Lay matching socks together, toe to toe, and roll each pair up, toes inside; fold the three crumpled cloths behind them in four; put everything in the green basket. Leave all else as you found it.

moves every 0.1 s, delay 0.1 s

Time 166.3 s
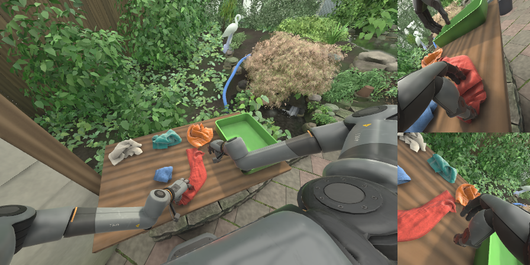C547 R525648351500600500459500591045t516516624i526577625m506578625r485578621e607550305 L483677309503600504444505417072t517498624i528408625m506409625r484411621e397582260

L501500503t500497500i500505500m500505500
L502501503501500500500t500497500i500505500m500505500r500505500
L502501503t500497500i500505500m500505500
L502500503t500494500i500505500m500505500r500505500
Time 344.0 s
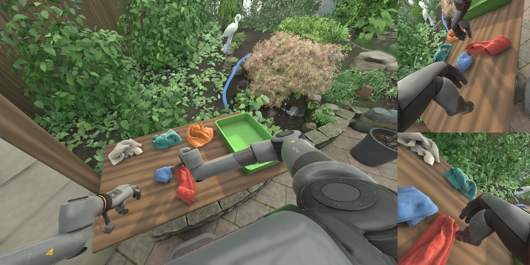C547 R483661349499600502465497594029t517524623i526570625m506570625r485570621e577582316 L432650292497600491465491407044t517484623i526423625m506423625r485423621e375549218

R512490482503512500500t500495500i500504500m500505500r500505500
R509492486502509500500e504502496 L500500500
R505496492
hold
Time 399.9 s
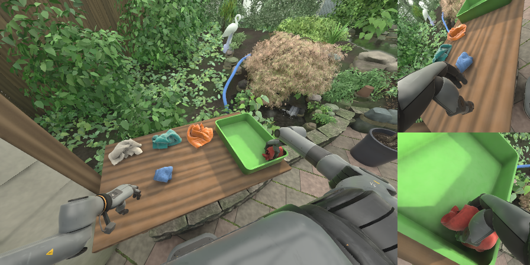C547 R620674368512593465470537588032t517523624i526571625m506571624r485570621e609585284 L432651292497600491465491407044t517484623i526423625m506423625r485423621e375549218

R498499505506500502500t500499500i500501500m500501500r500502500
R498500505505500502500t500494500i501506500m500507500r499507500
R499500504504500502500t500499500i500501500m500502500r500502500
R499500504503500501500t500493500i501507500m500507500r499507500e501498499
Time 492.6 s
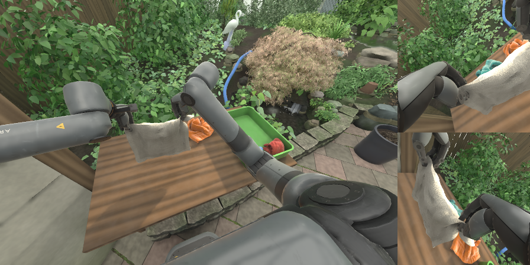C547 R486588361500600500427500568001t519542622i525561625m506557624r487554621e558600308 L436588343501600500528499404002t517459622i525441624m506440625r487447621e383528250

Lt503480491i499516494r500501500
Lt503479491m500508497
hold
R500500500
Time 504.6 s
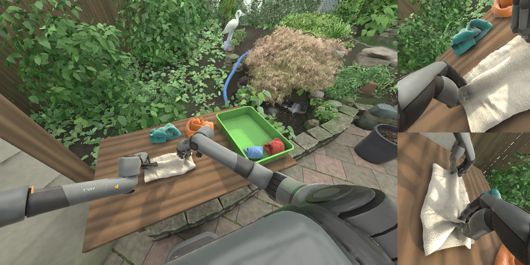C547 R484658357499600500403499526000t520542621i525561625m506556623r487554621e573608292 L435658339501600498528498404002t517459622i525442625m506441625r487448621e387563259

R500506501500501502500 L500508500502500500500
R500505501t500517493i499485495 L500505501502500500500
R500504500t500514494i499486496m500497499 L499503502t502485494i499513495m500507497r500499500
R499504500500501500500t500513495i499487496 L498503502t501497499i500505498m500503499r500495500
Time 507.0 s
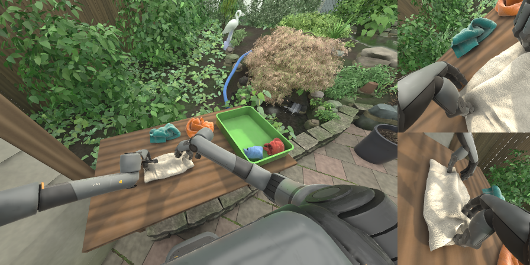C547 R483660357499600500404499529050t517515623i527585624m506579625r485579621e571609291 L433661346501600499528499404048t517488623i526424625m506423625r485424621e390566261

Rt500495500i500504500m500504500r500504500 L500503500
Rt500497500
Rt500499500i500502500 Lt501503501
Ri500501500 Lt501501501
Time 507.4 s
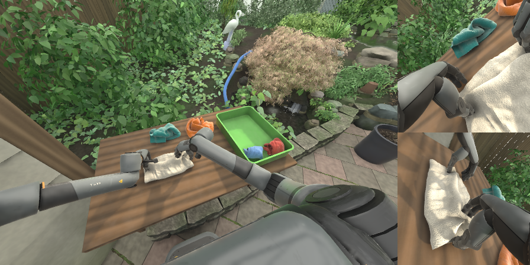C547 R483660357499600500404499529058t517510623i527587625m506583625r484583621e571609292 L433661346501600499528499404054t516490623i526421625m506420625r484420621e390566262

Ri500499500
L499503499t501500501
Ri500498500 Lt501497500i500502500m500502500r500504500
Ri500498500 Lt501491499i500505499m500503499r501506500
Ri500497500 Lt501485498i499508499m500504499
Ri500496500 Li499507499m500504499r500505500
Ri500496501 Lt500491500m500504500r500504500
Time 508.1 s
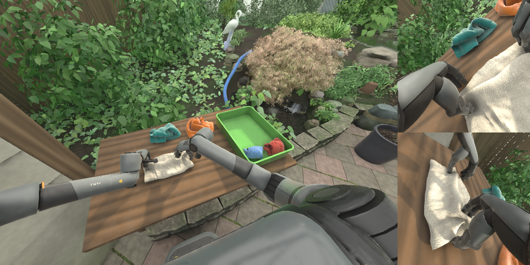C547 R483660358499600500404499529058t517510623i527586624m506583625r484583621e571609292 L433661346501600499528499404045t517485623i526425624m506423624r485425621e390566262

Lt500497500m500504500r500505500
Ri500497501 Lm500503500r500505500
R500500501m500501500r500501500 L499501500t500500501m500502500r500504500
R500496501 L499498500r500503500
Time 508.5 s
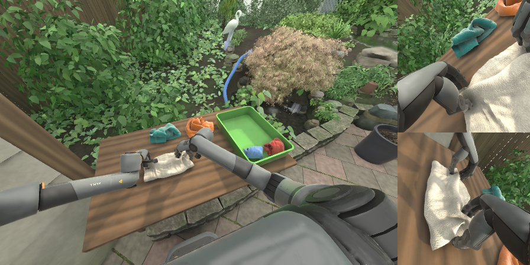C547 R483660357499600500404499529057t517510623i527584625m506583625r484583621e571609292 L433661346501600499528499404034t517478623i526429624m506427624r485431621e390566262

R501491500t500499500i500499499m500501500 L500493500t500501500m500501500e498493501
R501487500 L500489499i500501501m500502500r500502500e497490500
R500485500t500498500i500502499m500501500r500501500 L500486499
R500484500i500503500 L500486498t500502501i500496501m500497501r499493500
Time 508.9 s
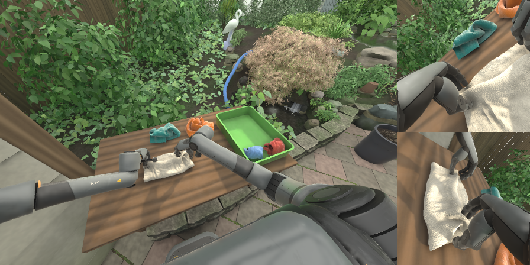C547 R484657357500600500404500529057t517510623i527582625m506584625r484584621e572608292 L433658345501600499528499404033t517479623i526429624m506429624r486434621e389563261

R502485499500500499500m500501500 L499487497500501500500t500508500i501490500m500490500r499487500
R505487500500502499500 L497487496500502500500i501491500r499487500
R509488500500505500500 L495487494500503500500m500494500
R514488499500507500500 L493486490500504500500t500502500
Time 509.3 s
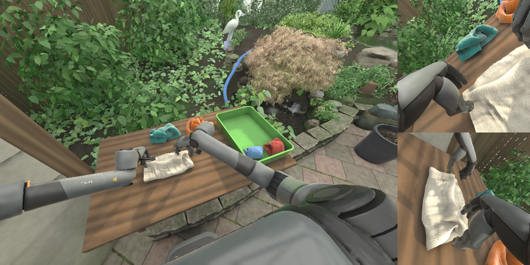C547 R485651357500600500405500530060t517509623i527585625m506585625r484585621e574607292 L432652344501600500527499404046t517484623i526422625m506422624r485423621e387560259

R518487499500509500500 L491486487500506500500
R521488499500511500500 L488487486500507500500r500499500
R522489500500512500500 L487488486500507500500
R521491500500512500500 L487489487500507500500e491482483
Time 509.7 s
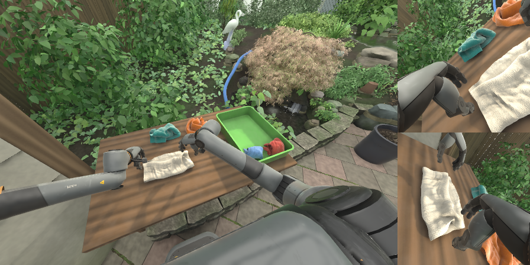C547 R492645357500600500410500543060t517508623i527585625m506585625r484585621e579608288 L428646339501600500519500402050t517487623i527420625m506420625r485420621e382554253

R519492501500510500500 L489490488500507500500
R516493500500508499500 L491491490500506500500
R511494500500506499500 L494494493500504500500
R504497500500503500500 L497498497
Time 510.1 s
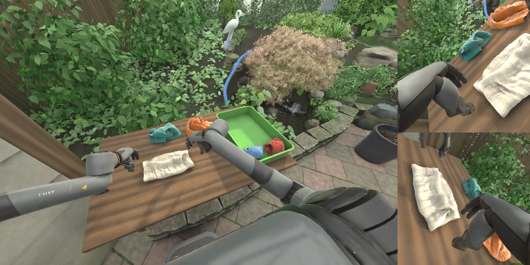C547 R500641357500600500417500556060t517508623i527585625m506585625r484585621e584608283 L423641334500600500509500400050t517487623i527420625m506420625r484420621e379547246

R501500500
hold
L500500500
R498500499500499500500 L498499498
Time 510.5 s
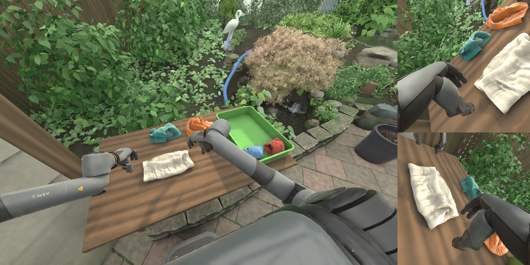C547 R502640357500600500419500559060t517508623i527585625m506585625r484585621e584608282 L422641333500600500507500400050t517487623i527420625m506420625r484420621e379547245

R495499498500497500500 L495498494500502500500
R493499497500494500500 L491497490500504500500
R491499497500493500500 L487496487500505500500
R488499496500492500500 L486495485500506500500
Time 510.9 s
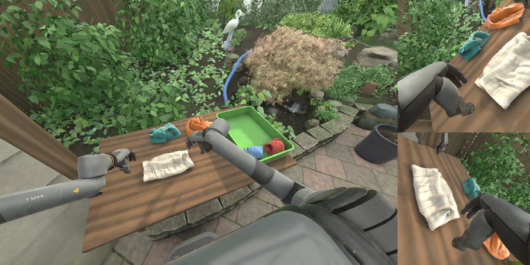C547 R500640356500600500416500555060t517508623i527585625m506585625r484585621e584608283 L420640331500600500504500400050t517487623i527420625m506420625r484420621e378545242

R487499495500491500500 L485494484499507500500
R486499494500490500500 L484494483499507500500
R485499495500490500500 L483494483500507500500
R483500494500490500500 L483495483500507500500
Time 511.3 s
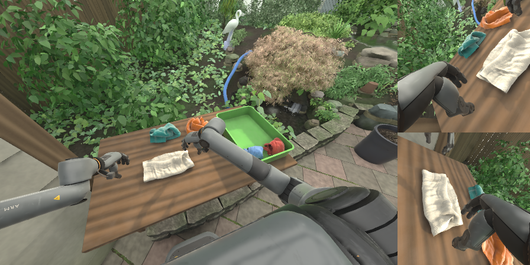C547 R494640354500600500410500543060t517508623i527585625m506585625r484585621e582607287 L414637324500600500495500400050t517487623i527420625m506420625r484420621e376540233

R481501494500489500500 L484496484500506500500
R479501493500489500500 L485498485500506500500
R477502493500488500500 L486498486500506500500
R476502493500488500500 L485498486500506500500
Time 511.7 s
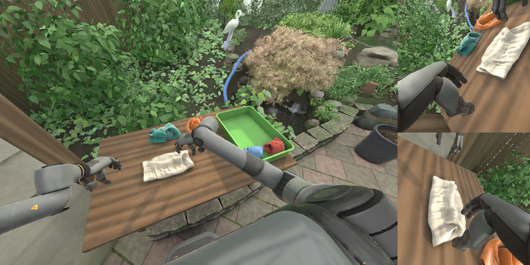C547 R486640352500600500404500528060t517508623i527585625m506585625r484585621e578606292 L407636317500600500485500401050t517487623i527420625m506420625r484420621e376536225

R475502492500488501500 L485499486500506500500
R474503491500488501500 L485499486500506500500
R474503492500488500500 L485499486499507500500
R473503492500488500500 L486499487499506500500
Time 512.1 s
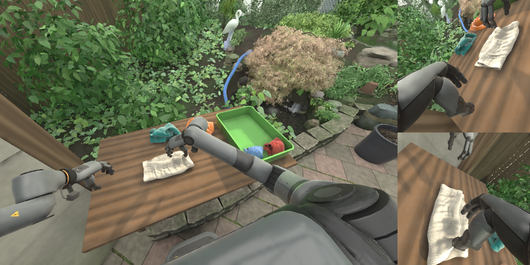C547 R475641348500600500400500510060t517508623i527585625m506585625r484585621e571605298 L400635311500600500476501403050t517487623i527420625m506420625r484420621e377532219

R474504492500489500500 L488499489500506500500
R473505492500490500500 L489500490500505500500
R471506491500490501500 L490499492499504500500
R468509490500489501500 L494500494499503500500
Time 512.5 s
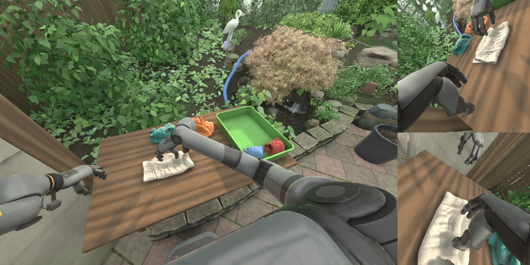C547 R463643345501600500400501492060t517508623i527585625m506585625r484585621e561603303 L394635306501600500467501406050t517487623i527420625m506420625r484420621e378525219

R466512489500489501500 L498500497
R465514489500489501500
R467515490500490501500 L500500499
R473514492500493501500
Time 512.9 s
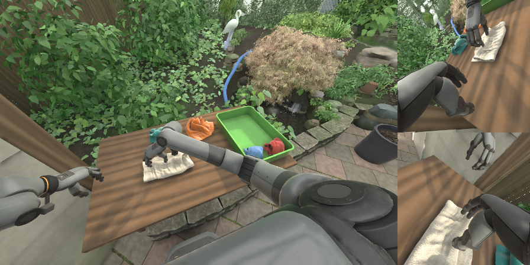C547 R448648340500600500403499476060t517508623i527585625m506585625r484585621e548601306 L393634304501600500465500406050t517487623i527420625m506420625r484420621e379522220

R481513494500495501500
R489512496500497500500e488494502
R496510498e496494504
R500509500e500497503
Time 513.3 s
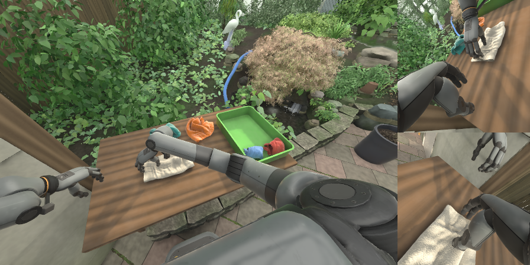C547 R439655337499600499405499467060t517508623i527585625m506585625r484585621e539599306 L393635304501600500465500406050t517487623i527420625m506420625r484420621e379522220

R500509500500500501500
R500508500
R500507500
R501506500 L500500500
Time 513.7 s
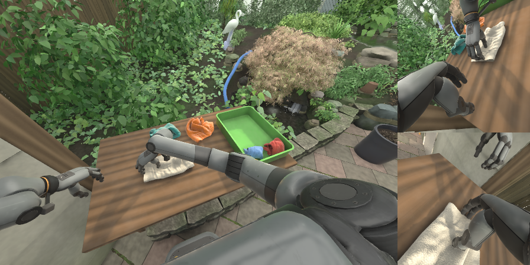C547 R439658337499600499406499467060t517508623i527585625m506585625r484585621e538599307 L393635304501600500465500406050t517487623i527420625m506420625r484420621e379523220

R501506500
R501505500
hold
hold
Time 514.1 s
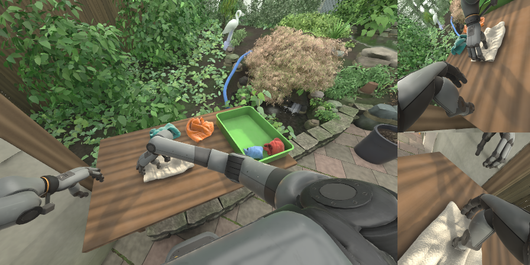C547 R439660338498600500406498467060t516508623i527585625m506585625r484585621e538599307 L393635304501600500465500406050t517487623i527420625m506420625r484420621e379523221

Rt501504500i500498500m500499500r500496500
Rt501512500i500494500m500497500r501494500
Rt501521498i499489499m500494499
Rt502528496i499485499m500491499r500495500
Rt502525495i499486498m500490499r501494500
R500503500499500501500i499489498m500490499r501492500
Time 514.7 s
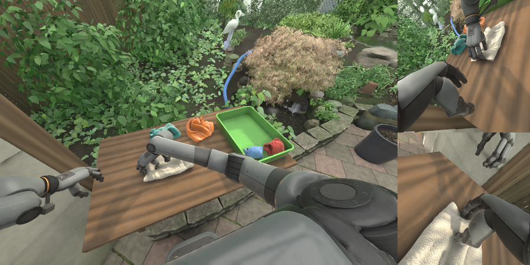C547 R439660338498600500406498467036t517525622i526575624m506580624r485580621e538599307 L393635304501600500465500406050t517487623i527420625m506420625r484420621e379523221

Rt500504499i500494499r501490500
R501501500t499498501i500497500m500495500
Rt499494502i500501501m500498501r500496500
R502502501500500500500t499490503i500503501m500500501r500501500
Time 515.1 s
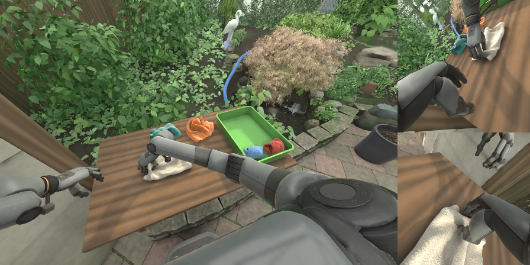C547 R439660337497600499406497467015t518536620i525566623m506570623r485570621e538599306 L393635304501600500465500406050t517487623i527420625m506420625r484420621e379523221

Rt499487503i500505501m500502501r500503500
Rt499490503i500503501m500500501r500500499
R501502501499500500500t499492502i500502501r500499500
Rt500497501i500500501m500498501r500497500
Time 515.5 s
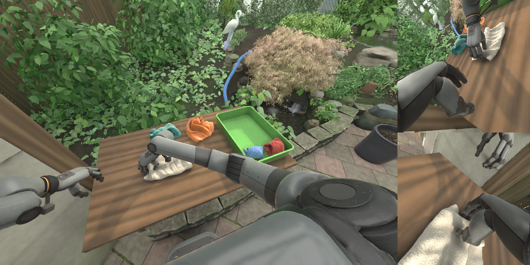C547 R439660338497600499406497467026t517527623i526570624m506571624r485571621e538599306 L393635304501600500465500406050t517487623i527420625m506420625r484420621e379523221

R501502501500500500500t500503500i500499500m500499500r500495500
R501502501500500501500t501514497i499493498m500497499r500495500
Rt502523493i499488497m500494498
Rt502524492i499487497m500493498r500497500
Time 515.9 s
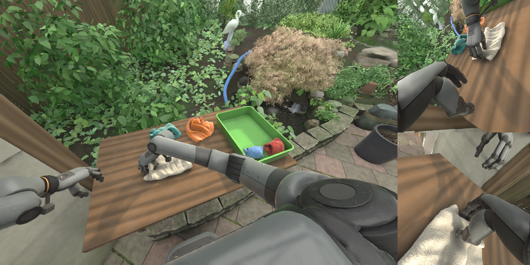C547 R439660338496600499406496467023t517528623i525568624m506569624r486567621e539599306 L393635304501600500465500406050t517487623i527420625m506420625r484420621e379523221

Ri499490497m500493498r500497500
Rt502514494i499491497m500493498r500497500
R501501500i499490497r500497500
Rt502515494r500497500
Rm500493498
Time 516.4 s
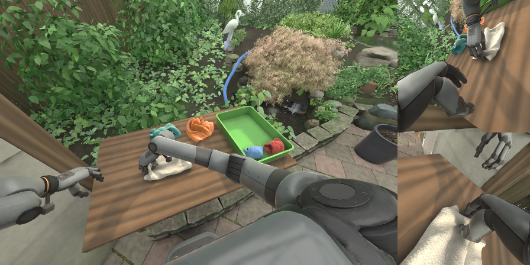C547 R439660337495600498406495467007t517540620i525562623m506565624r486563621e539600306 L393635304501600500465500406050t517487623i527420625m506420625r484420621e379523221

Rt502514495r500497500
Ri499490497
Rt502515494i499489497m500493498
Rt502516494m500492498r500497499
Ri499488496
Rt502517493
Ri499488496m500492497r500497500
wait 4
Rt502518493i499487496
hold
hold
Rm500491497r500497499
Rt502518492
Ri499486495
Rt502519492m500491497
hold
R502499501500501499500
R503496501r500497499
